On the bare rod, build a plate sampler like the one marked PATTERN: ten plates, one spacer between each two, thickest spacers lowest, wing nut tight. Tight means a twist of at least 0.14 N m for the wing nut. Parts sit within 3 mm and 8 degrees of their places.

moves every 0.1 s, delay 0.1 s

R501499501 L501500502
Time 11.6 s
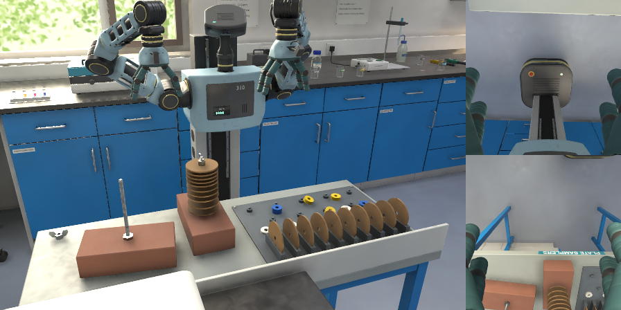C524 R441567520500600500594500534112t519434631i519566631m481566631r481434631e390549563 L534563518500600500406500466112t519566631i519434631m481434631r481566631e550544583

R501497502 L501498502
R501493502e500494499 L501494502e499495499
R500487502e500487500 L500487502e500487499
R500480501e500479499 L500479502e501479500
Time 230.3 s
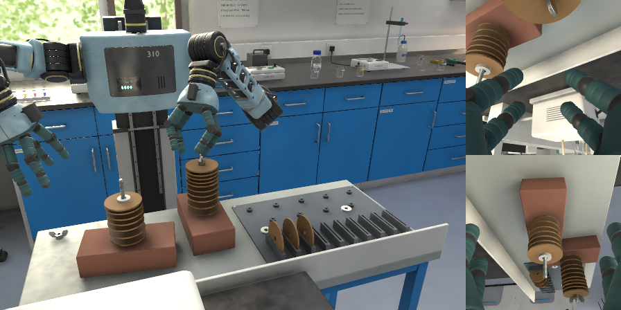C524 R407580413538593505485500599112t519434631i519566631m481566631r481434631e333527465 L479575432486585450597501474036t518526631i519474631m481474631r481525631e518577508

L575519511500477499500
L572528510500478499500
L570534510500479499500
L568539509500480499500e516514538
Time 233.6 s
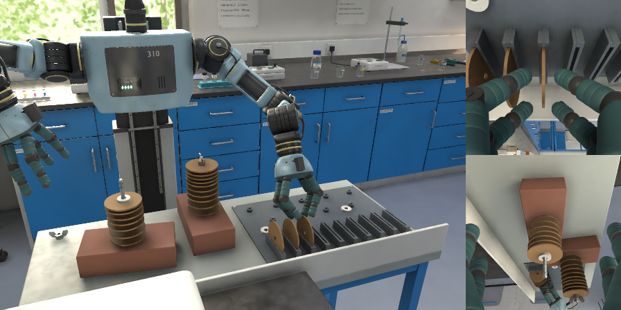C524 R408579413537593505485500599112t519434631i519566631m481566631r481434631e333527465 L537617434517585450595499532018t518517631i519482631m481482631r481516631e535584537

L501506497t500496500i500504500m500504500r500495500
Lt500496500i500504500m500504500r500495500
L500501500t500496500i500504500m500504500r500495500
Lt500496500i500502500m500499500r500495500
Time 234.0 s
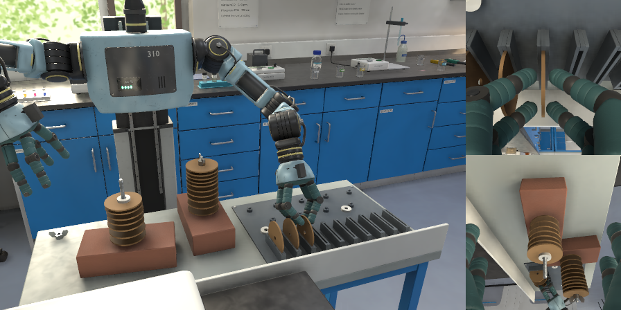C524 R408579413537593505485500599112t519434631i519566631m481566631r481434631e333527465 L538620433517585450595500532009t518512631i519487631m481487631r481510631e534585536

Lt500496500i500499500r500495500
Lt500496500i500498500m500498500
Lt500499500i500501500m500501500r500498499
Lt500496498i500509497m500509497r500491496
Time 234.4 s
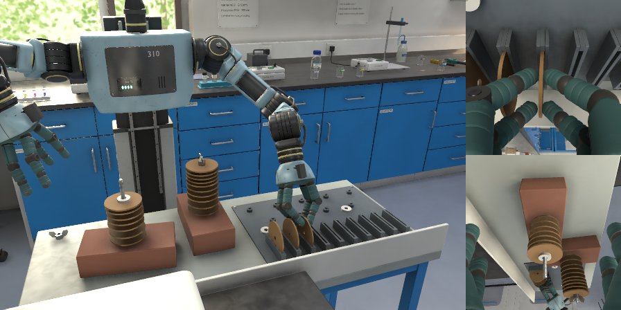C524 R408579413537593505485500599112t519434631i519566631m481566631r481434631e333527465 L538620433517585450595499532003t518507631i519488631m481487631r481506632e534585536

L499499500t500491494i500518492m500518492r500483490
L499494500t500487492i500523488m500522488r500477486
L499483501m500520490
L498468501t500489494i500520489
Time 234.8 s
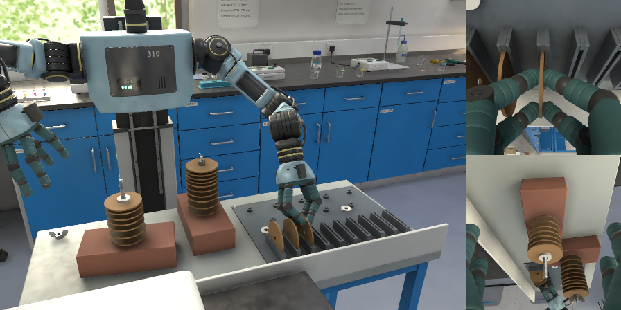C524 R408580413537593505485500599112t519434631i519566631m481566631r481434631e333527465 L538618432517585450595500532000t518505629i519491630m481491630r481504631e534585535

L494451500499500501500
L486440499498499503500
L469440499494497509500
L453445499490494514500
